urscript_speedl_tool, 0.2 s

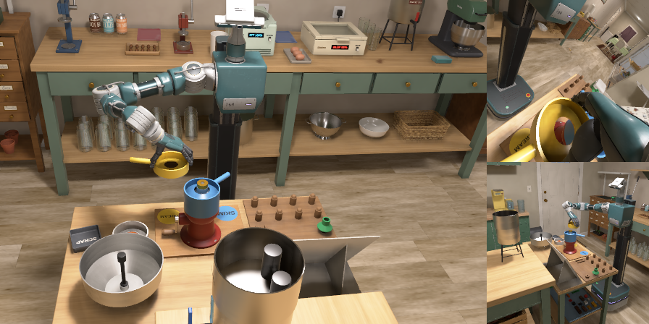R -180 941 1362, 1 100 -1, 89 0 45, 96, tips 16 -22 117, 21 113 120, 4 110 125, -12 106 121, -28 102 104. Base. Camera 1209, 4 56 83, 100 -8 0

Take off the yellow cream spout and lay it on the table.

speedl(in_tool([0.068, -0.035, 0.198, -0.04, 0.01, -0.24]), a=5)
rq_move(0)
set_thumb([0.000, 0.000, 0.000])
set_index([0.000, 0.000, 0.000])
set_middle([0.000, 0.000, 0.000])
set_ring([0.000, 0.000, 0.000])
set_little([0.000, 0.000, 0.000])
set_base([0.000, 0.000, 0.00])
